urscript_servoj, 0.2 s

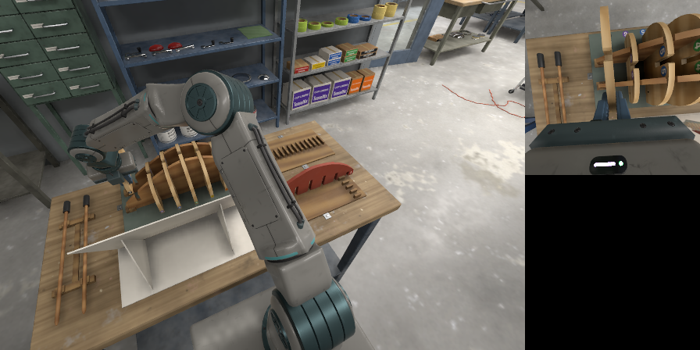R joints -2 48 48 88 -60 53 70, 623 302 1040, 35 0 -94, 1 -100 0, 12. Torso joints 600. Base. Camera -4 118 1610, 62 -28 -74, -41 -91 0
servoj([-0.0296, 0.8345, 0.8387, 1.5285, -1.0528, 0.9304, 1.2207])
rq_move(228)
set_torso([0.600])
set_base([0.000, 0.000, 0.0000])

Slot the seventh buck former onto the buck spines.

servoj([-0.0428, 0.8795, 0.8151, 1.5513, -1.1177, 0.8855, 1.2808])
rq_move(255)
set_base([0.000, 0.000, -0.0002])
